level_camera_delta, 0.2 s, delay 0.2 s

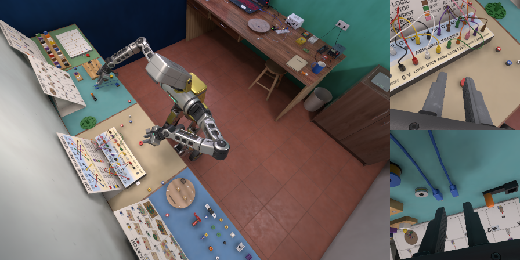R -697 1178 1039, -60 75 -28, 43 0 -90, 24. L -224 1012 460, -74 67 7, 9 0 100, 24. Base. Camera 1245, 7 88 47, 100 -8 0

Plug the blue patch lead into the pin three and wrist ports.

R479534490500495500500 L500500500 B500500500
